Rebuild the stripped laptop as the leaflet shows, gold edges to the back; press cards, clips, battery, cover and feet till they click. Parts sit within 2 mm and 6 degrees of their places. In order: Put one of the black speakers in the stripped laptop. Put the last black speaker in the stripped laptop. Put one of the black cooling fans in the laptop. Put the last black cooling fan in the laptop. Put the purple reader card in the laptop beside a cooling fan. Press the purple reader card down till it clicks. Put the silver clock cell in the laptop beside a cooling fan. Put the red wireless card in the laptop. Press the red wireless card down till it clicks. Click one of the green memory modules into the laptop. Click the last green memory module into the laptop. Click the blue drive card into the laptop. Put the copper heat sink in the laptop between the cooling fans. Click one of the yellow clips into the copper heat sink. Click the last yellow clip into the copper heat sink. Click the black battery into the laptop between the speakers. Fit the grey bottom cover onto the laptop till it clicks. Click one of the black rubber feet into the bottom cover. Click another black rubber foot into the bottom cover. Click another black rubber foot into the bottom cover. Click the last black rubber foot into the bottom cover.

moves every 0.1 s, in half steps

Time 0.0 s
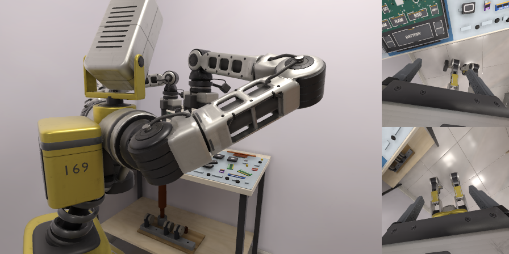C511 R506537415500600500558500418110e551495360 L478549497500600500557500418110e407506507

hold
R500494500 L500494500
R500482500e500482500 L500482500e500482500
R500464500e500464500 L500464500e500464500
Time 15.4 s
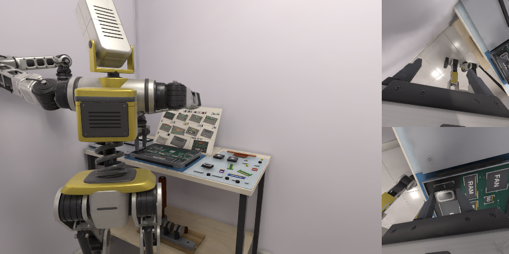C511 R432592550499600500548500588049e502522539 L346532528500600500599500514110e305490470

hold
R500506500500500496500
R501514503501498492500
R499518502501498492500
R500518500
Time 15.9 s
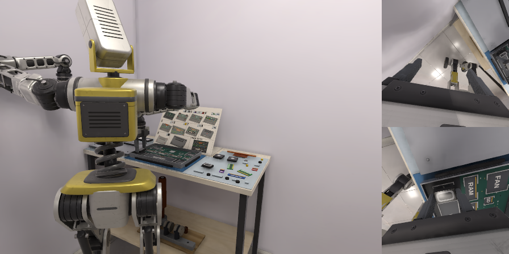C511 R432594550503600501547498588049e499522539 L346532528500600500599500514110e305490470

R501514498
R500510500
R500506500
R500504500501500498500
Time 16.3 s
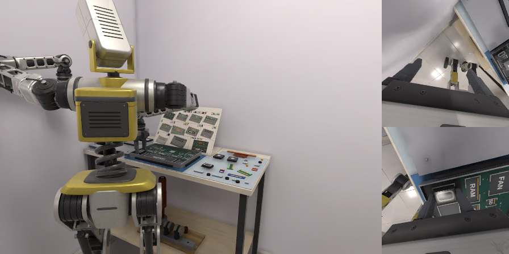C511 R432597550504600501547497588049e499524539 L346532528500600500599500514110e305490470

R498502499
R494502500500500500500
R496502499500500506500
R500502500498500510500
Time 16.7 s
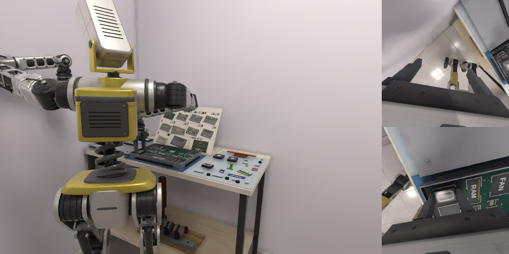C511 R431598550504600501547497588049e499524539 L346532528500600500599500514110e305490470

R503502499499500508500
R502504501
hold
hold
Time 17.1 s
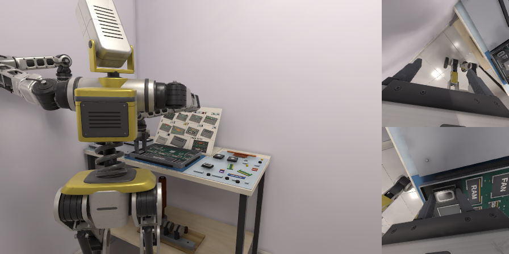C511 R432598550500600501547500588049e501525538 L346532528500600500599500514110e305490470

hold
R501500498500500500510
R501500498500500500507
hold
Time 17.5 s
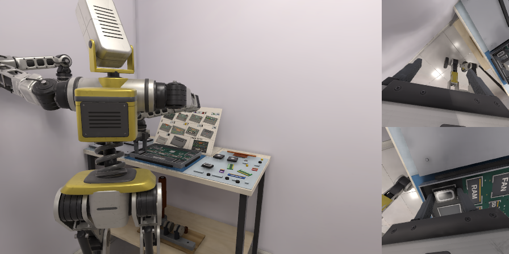C511 R432598550500600501547500588056e501525538 L346532528500600500599500514110e305490470

hold
R500488500
R500470500
R512452496500492500504
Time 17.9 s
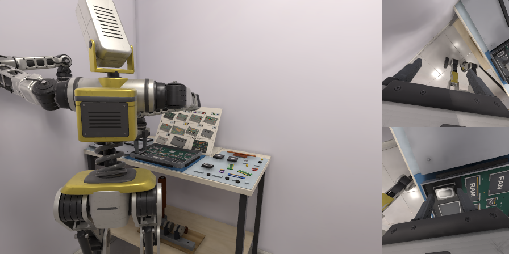C511 R432594549500600501546500589057e502523539 L346532528500600500599500514110e305490470

R537444487500480500500
R567456472498468499500
R592478461498456499500e590472466
R605496455500450500500
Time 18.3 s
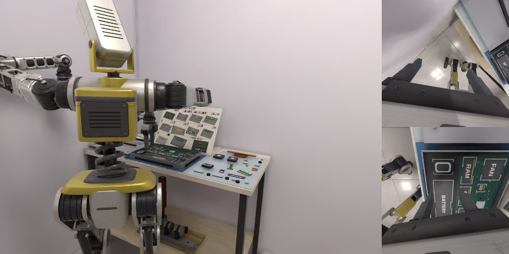C511 R448586543499600500521500598060e515517534 L346532528500600500599500514110e305490470

R611500453500450500500
R613500452500450500500
R611500453498450499500
R611502453499450497500
